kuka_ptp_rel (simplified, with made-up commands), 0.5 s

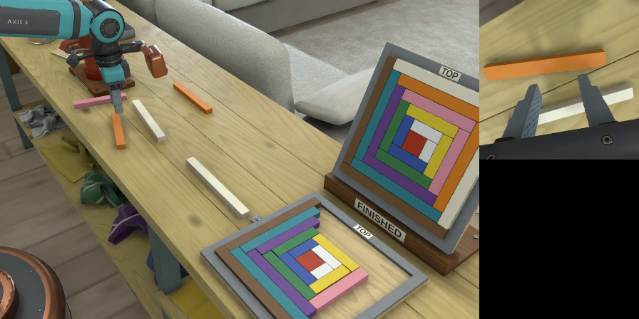R joints -9 -7 114 2 73 14, 567 86 76, 0 4 -100, 10 99 4, 42. Base. Camera 329 -1047 719, 37 71 -60, 88 -47 -1

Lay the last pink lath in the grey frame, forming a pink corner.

PTP_REL {A1 -13.44, A2 1.41, A3 0.23, A4 -1.79, A5 -1.47, A6 15.91}
